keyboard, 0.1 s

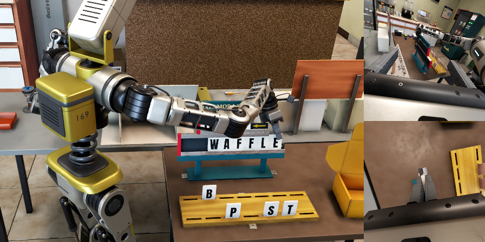R 402 832 1353, 38 91 -15, 11 -20 -97, 5. L -288 582 1571, 93 7 -35, -35 -8 -93, 110. Base. Camera 1804, 2 50 87, 100 -4 0

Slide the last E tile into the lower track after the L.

R> a2 r1 x5
